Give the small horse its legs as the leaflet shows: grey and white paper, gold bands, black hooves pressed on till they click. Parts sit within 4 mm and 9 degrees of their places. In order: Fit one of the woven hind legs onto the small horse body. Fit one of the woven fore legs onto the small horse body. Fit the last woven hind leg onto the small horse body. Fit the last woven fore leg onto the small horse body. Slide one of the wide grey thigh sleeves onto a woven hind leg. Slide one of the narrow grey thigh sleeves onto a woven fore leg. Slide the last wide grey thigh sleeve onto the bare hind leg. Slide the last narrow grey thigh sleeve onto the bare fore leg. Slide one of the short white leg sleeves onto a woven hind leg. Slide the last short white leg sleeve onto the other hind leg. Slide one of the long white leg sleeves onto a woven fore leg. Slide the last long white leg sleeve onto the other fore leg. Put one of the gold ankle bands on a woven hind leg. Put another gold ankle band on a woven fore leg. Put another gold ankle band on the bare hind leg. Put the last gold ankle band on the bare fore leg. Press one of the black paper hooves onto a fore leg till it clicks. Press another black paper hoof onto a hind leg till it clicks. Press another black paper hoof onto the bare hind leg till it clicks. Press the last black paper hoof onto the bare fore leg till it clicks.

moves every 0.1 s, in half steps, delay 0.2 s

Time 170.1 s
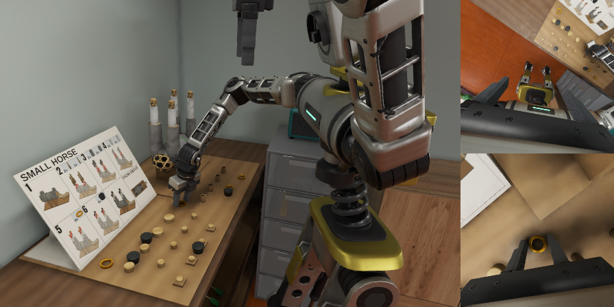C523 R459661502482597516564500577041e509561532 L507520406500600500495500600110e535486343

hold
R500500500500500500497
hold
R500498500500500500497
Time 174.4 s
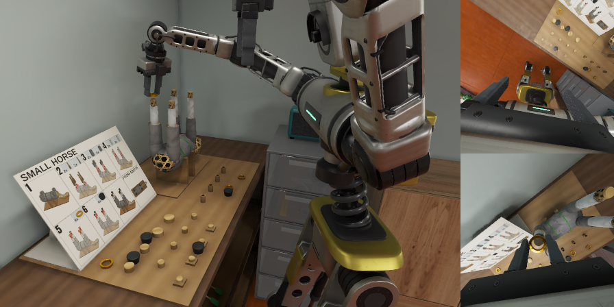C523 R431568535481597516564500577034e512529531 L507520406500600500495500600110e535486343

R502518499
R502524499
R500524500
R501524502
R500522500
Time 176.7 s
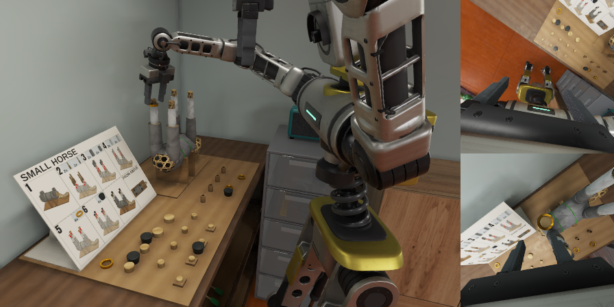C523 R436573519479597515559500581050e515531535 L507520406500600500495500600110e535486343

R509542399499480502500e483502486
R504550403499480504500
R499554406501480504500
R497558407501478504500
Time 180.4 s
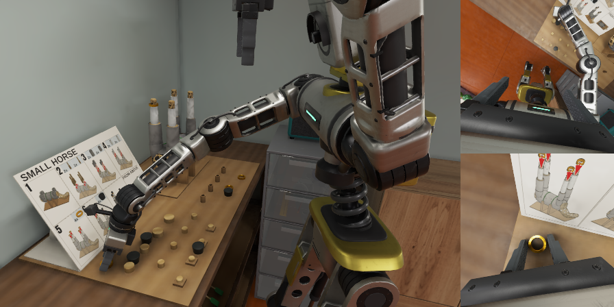C523 R418661422460591493482500598041e492578464 L507520406500600500495500600110e535486343

R500500500500500500497
hold
R500500500500500500497
hold
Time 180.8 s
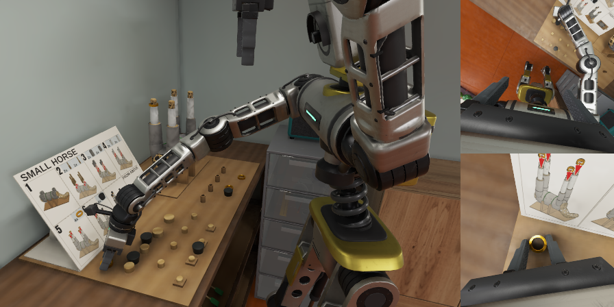C523 R418661422460591493482500598034e492578464 L507520406500600500495500600110e535486343

R500500500500500500497
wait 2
R500480500
R501456504
R501432518
R506418534499502498500
R506408546
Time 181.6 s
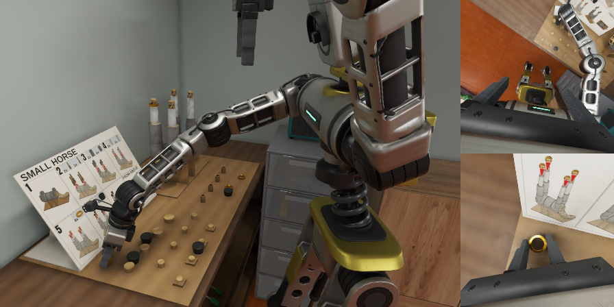C523 R418654423460591493482500598034e489571472 L507520406500600500495500600110e535486343

R508406554e491428582
R510408560500502500500e498430578
R511412564500504500500e505436574
R512414567499504498500e517442576
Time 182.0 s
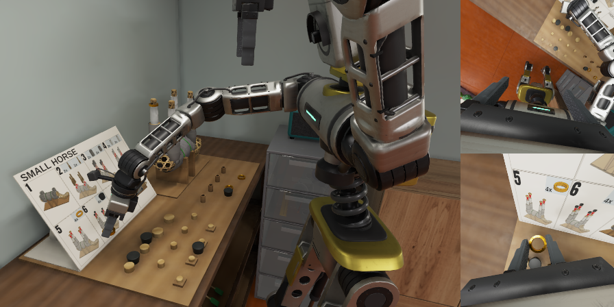C523 R420634433460591493483500599034e486556490 L507520406500600500495500600110e535486343

R511416570e522450575
R509418572499502498500e527450569
R512422574500504500500e530458566
R512422576500504500500e534466565
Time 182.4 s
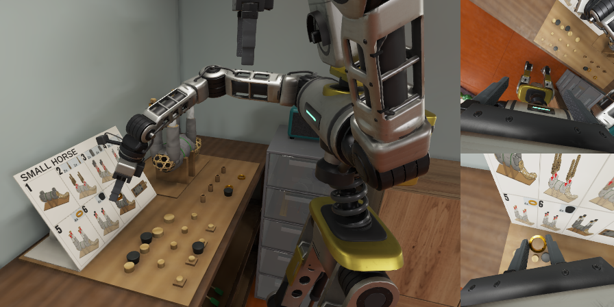C523 R422616448460591494486500599034e491544506 L507520406500600500495500600110e535486343

R512424580e540466563
R512428582499504498500
R513432584
R513434586502504499500
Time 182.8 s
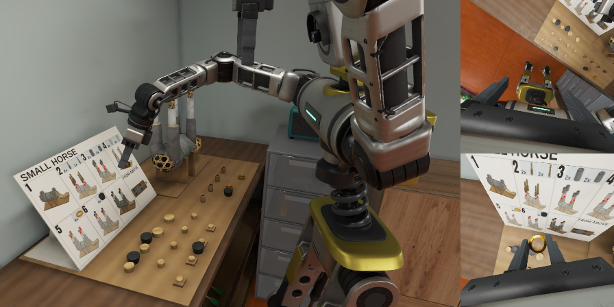C523 R425599465459591495488500599034e499537520 L507520406500600500495500600110e535486343

R514436588502504499500
R514438588500504500500
R514442590500504500500
R516448593
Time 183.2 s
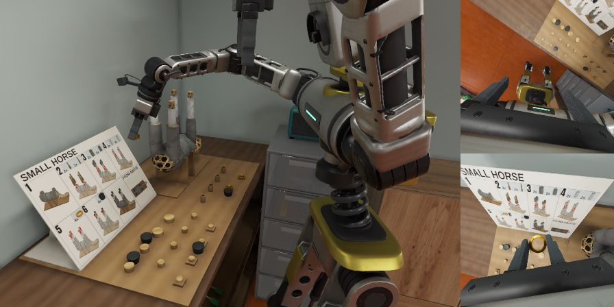C523 R428584484459591496491500600034e510534531 L507520406500600500495500600110e535486343

R514450596502504499500
R515454598
R515458600499504498500e539496524
R516462602500504500500
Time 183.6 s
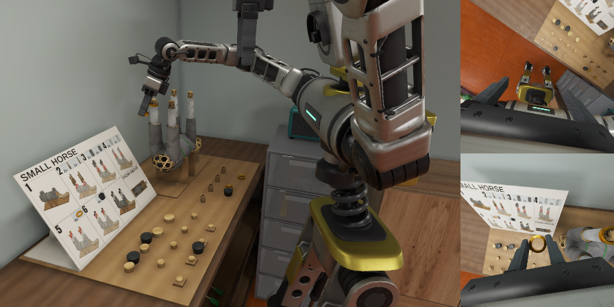C523 R432573505459591497493500600034e519534538 L507520406500600500495500600110e535486343

R516466602500504500500
R516472604500504500500
R517480606502504499500
R518486607502504499500
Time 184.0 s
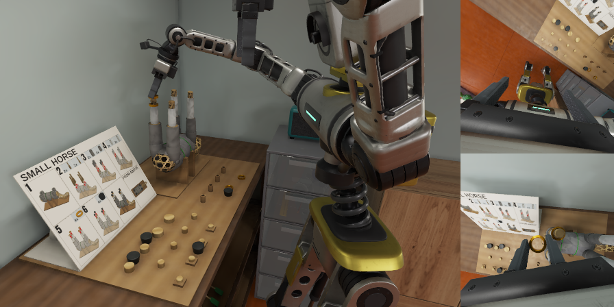C523 R435565527459591498496501600034e526534543 L507520406500600500495500600110e535486343

R518492607
R518500607500502500500
R517508606500504500500
R515516600e502498499
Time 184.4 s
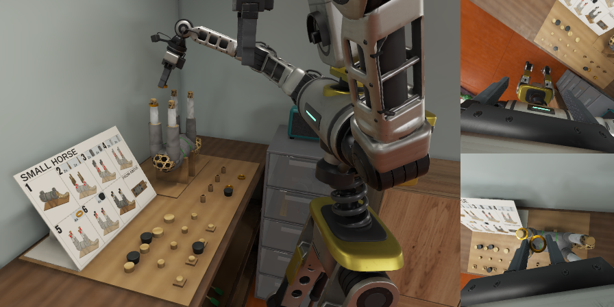C523 R439562551460591499498500600034e529536545 L507520406500600500495500600110e535486343

R514522588
R509522564
R505520538
R501510516
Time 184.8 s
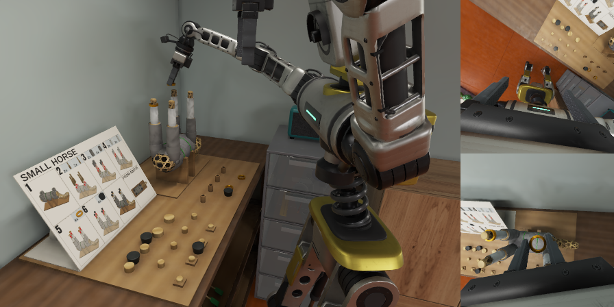C523 R443566571459591499500501600034e528536544 L507520406500600500495500600110e535486342

hold
R500500500
hold
hold
R500508500
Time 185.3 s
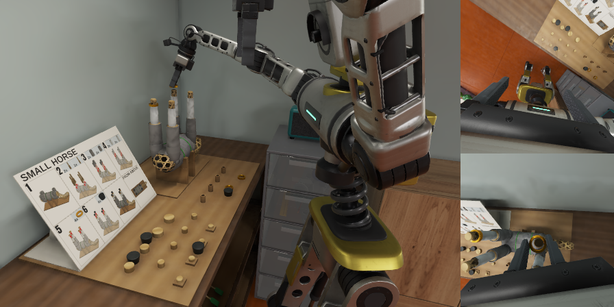C523 R443568575459591499500500600034e528536544 L507520406500600500495500600110e535486342

R502518499502500499500
R502524499
R500524500
R500522500
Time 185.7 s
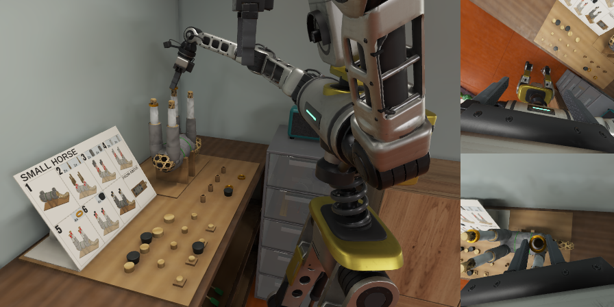C523 R443571575460592500500499600034e529538545 L507520406500600500495500600110e535486343

R500522500
R500518500
R500514500
R500508500
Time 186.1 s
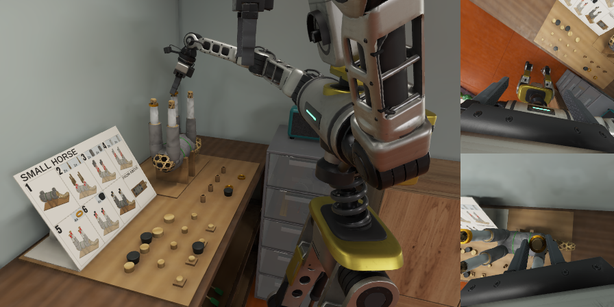C523 R443576575460591500500500600034e530539546 L507520406500600500495500600110e535486343

hold
hold
R500500500500500500516
hold
hold
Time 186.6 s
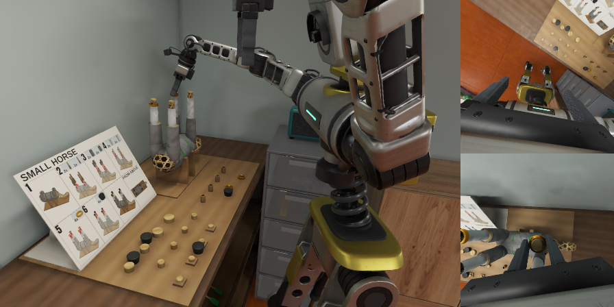C523 R443577575460591500500500600034e530540546 L507520406500600500495500600110e535486343

hold
R502496499
R512482498
R528468496
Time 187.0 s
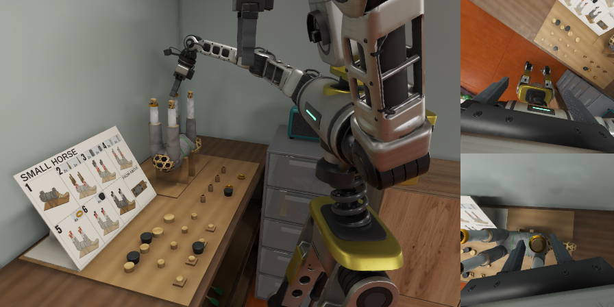C523 R443577575460592500500500600050e530540546 L507520406500600500495500600110e535486343

R555460488500502500500
R578462481499504498500
R591482477499504496500
R597508475498504494500
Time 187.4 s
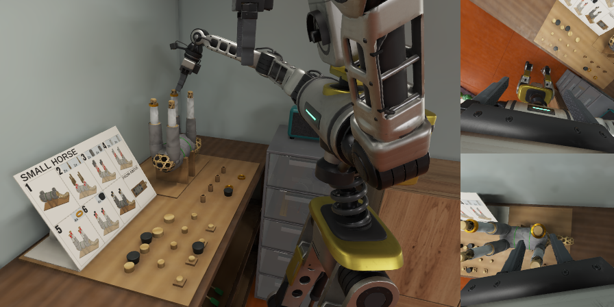C523 R454569572460592501501499600050e541542550 L507520406500600500495500600110e535486343

R597536475498504494500
R593556476498504494500e587562503
R587572478498504494500e582562496
R577580479498504492500e576556490
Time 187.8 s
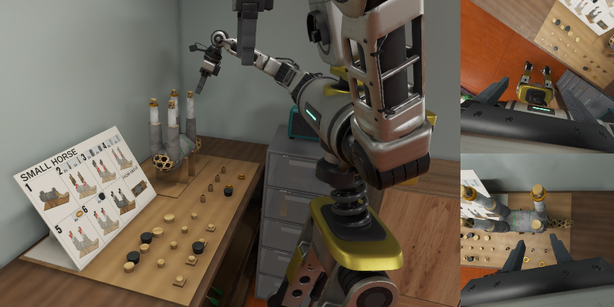C523 R475575567463593502505499600050e560553552 L507520406500600500495500600110e535486343

R570586481498506492500e573548484
R566592482498506494500e569546479
R561594482498504494500e566540476
R556596485498504494500e560528476
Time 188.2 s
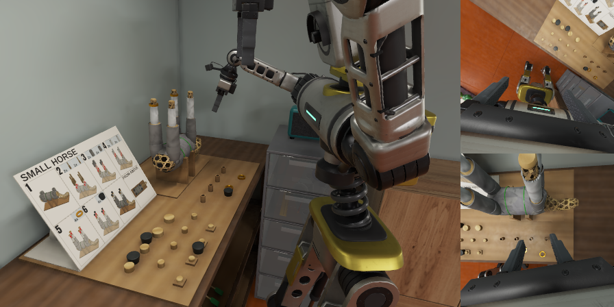C523 R491593563467594503509500600050e576565549 L507520406500600500495500600110e535486343

R552598486498506494500e555522475
R550598487498506494500e548526473
R547600488500504494500e541522475
R542600487500504494500e535518477
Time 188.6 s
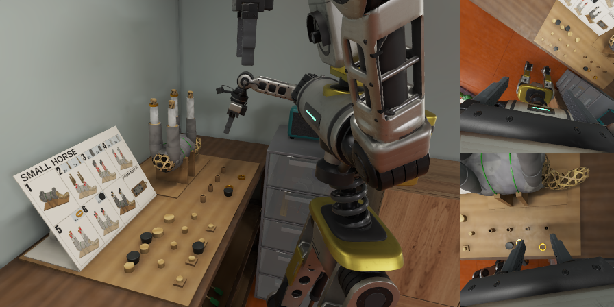C523 R502615560471596503513500599050e589571543 L507520406500600500495500600110e535486343

R540602488498504494500e529516479
R539602490499504496500e523516480
R535598492499504496500e516518485
R529590491e509520487
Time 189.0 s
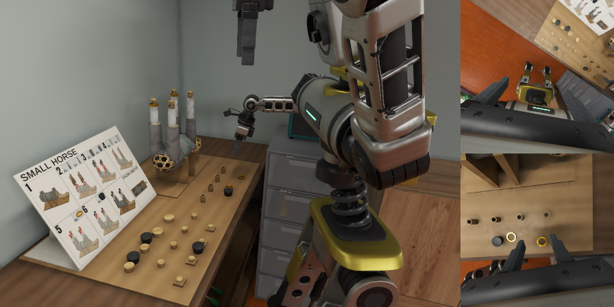C523 R511637557475597504516500599050e595575539 L507520406500600500495500600110e535486343

R517566495e503516491
R510542497e500512494
R504520499
R502506499
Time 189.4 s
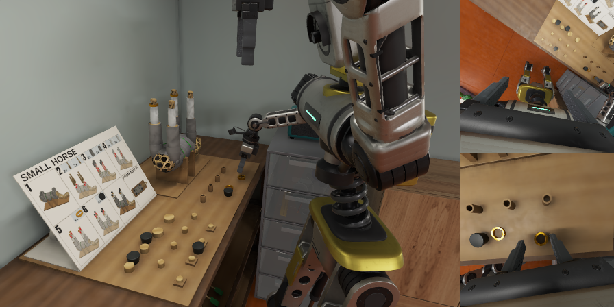C523 R516653556476597504517500599050e596578537 L507520406500600500495500600110e535486343

hold
hold
hold
R499512504
R500524506500500500497
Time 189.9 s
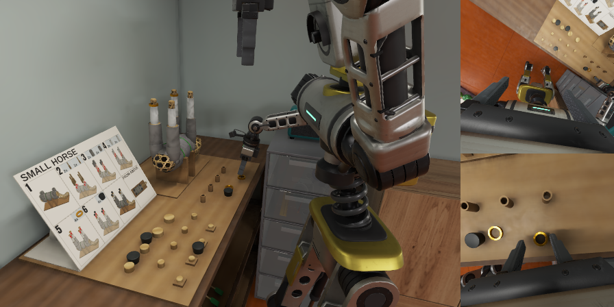C523 R516653556476597504517500599050e596579536 L507520406500600500495500600110e535486343

R500528506
R501524504502500499497
R501520502
R501516502500502500497
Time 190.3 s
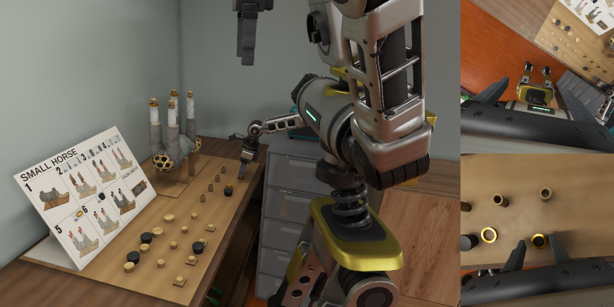C523 R516659557476597504517500599044e594580537 L507520406500600500495500600110e535486343

hold
R500502500
R499500498500500500497
hold
